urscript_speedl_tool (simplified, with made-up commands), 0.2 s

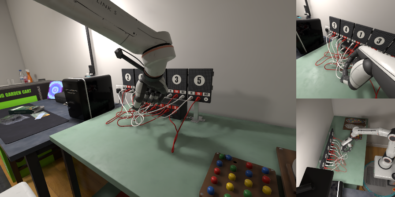R -52 206 568, -41 90 15, 35 0 94, 0, tips 26 55 155, 27 74 157, 9 64 89, -15 61 79, -31 59 72. Base. Camera 1097, -2 28 96, 100 6 0

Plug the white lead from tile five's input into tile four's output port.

speedl(in_tool([0.069, 0.045, -0.107, 0.05, 0.07, -0.14]), a=5)
rq_move(255)
set_thumb([0.000, 0.001, 0.000])
set_index([-0.001, 0.000, -0.001])
set_middle([0.000, 0.000, 0.000])
set_ring([0.000, 0.000, 0.000])
set_little([0.000, 0.000, 0.000])
set_base([0.000, 0.000, 0.00])
